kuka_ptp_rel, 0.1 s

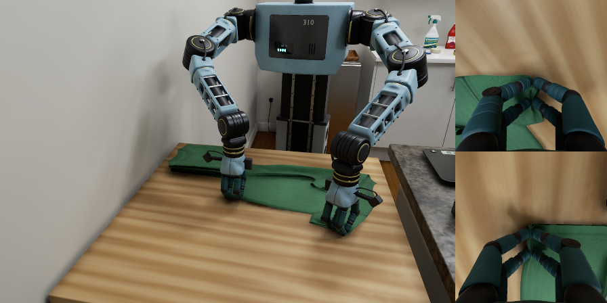R joints 79 11 -115 61 -87 61 45, 526 -70 864, 0 0 -100, -99 -12 0, 0, tips 19 -8 129, 19 8 129, -19 8 129, -19 -8 129. L joints 76 27 -108 54 -87 63 5, 571 236 863, 0 0 -100, 92 -40 0, 0, tips 19 10 129, 19 -6 128, -19 -7 128, -19 8 129. Torso joints 805. Base. Camera 1353 268 1425, -83 -36 -43, -39 92 -2

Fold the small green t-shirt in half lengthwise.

R: PTP_REL {A1 0.61, A2 0.79, A3 -0.25, A4 1.94, A5 -0.69, A6 -0.53, A7 1.36}
L: PTP_REL {A1 0.92, A2 1.49, A3 -0.35, A4 3.09, A5 -0.89, A6 -0.26, A7 2.56}
L: GRIP(0.0)
